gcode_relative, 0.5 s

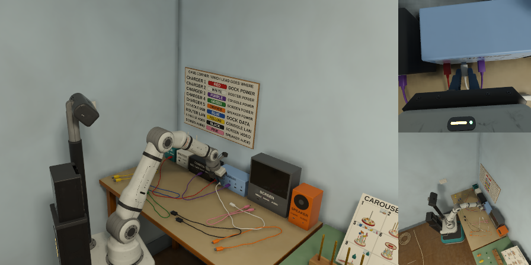R 671 184 44, 42 12 -90, 26 -96 0, 16. Base. Camera -265 -1194 970, 46 81 -36, 87 -49 3

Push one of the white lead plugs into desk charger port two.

G91 G1 X12.1 Y3.8 Z-0.4 A0.0 B0.0 C0.0 S7.7
